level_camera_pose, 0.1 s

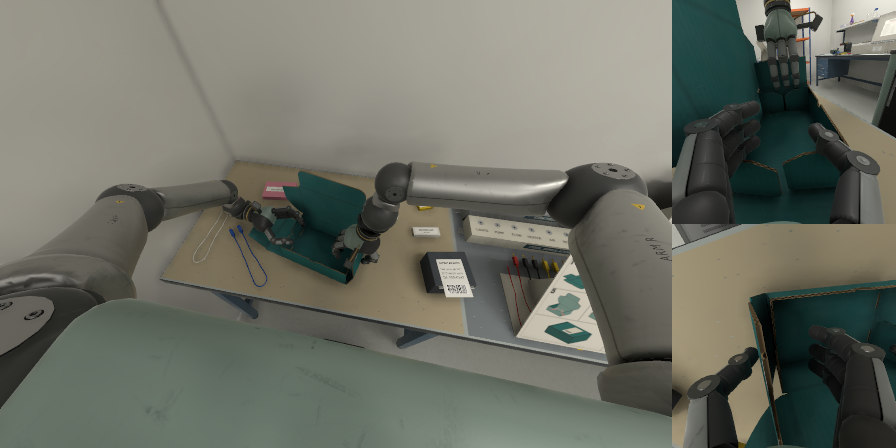R 50 605 299, -18 98 7, -89 -19 41, 58, tips 0 -39 145, 23 36 146, 0 37 147, -23 36 147. L -135 615 389, 92 5 -40, -40 20 -89, 56, tips 0 38 145, 23 -36 147, 0 -36 147, -23 -36 147. Base. Head 11 56. Camera 703, 0 83 56, 100 0 0
R512651325482598507411481541058t500500500i500500500m500500500r500500500 L466654347592505460460520411056t500500500i500500500m500500500r500500500 B500500500 E500500

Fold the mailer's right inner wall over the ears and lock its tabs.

R511656326494600502409494542057t500501501 L466658347592505460460520411061t500504500r500499500
